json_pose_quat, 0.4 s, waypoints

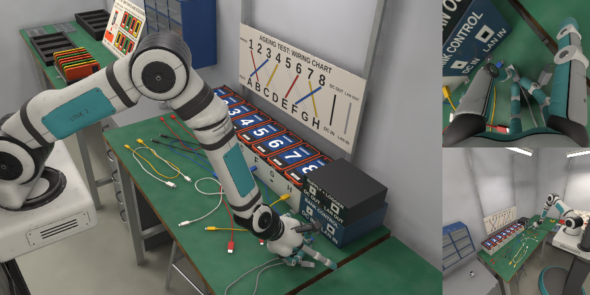R 638 -262 18, 64 -6 -77, -76 7 -64, 15, tips 0 -16 144, 98 -32 141, 9 11 144, -10 12 143, -99 -32 140. Base. Camera 74 -789 861, 42 71 -57, 86 -52 -1
{"arm": {"position": [0.638, -0.262, 0.018], "rotation": [0.230, -0.634, 0.695, -0.251], "gripper": 0.015, "thumb": [0.000, -0.016, 0.144], "index": [0.098, -0.032, 0.141], "middle": [0.009, 0.011, 0.144], "ring": [-0.010, 0.012, 0.143], "little": [-0.099, -0.032, 0.140]}, "base": [0.000, 0.000, 0.000]}

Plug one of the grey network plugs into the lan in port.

{"arm": {"position": [0.635, -0.261, 0.014], "gripper": 0.012, "thumb": [0.000, -0.013, 0.143], "index": [0.094, -0.030, 0.143], "middle": [0.008, 0.011, 0.144], "ring": [-0.009, 0.011, 0.143], "little": [-0.094, -0.030, 0.143]}}
